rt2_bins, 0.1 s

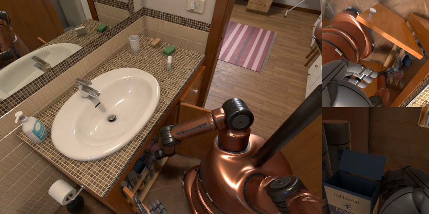R 468 -269 57, 55 47 -69, 69 -72 6, 52, tips 13 7 105, 18 71 105, 3 71 105, -10 72 102. L 485 76 650, 31 -87 -38, 45 -21 87, 76, tips 12 5 104, 18 -83 106, 3 -84 105, -10 -84 102. Camera 462 198 1249, -15 -61 -78, -97 25 -1

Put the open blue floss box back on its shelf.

0 121 127 132 124 126 122 74 128 127 128 128 129 128 128 130 128 128 129 128 128 128 128 128 128 128 15 128 128 128 128 128 128 128 128 128 128 128 128
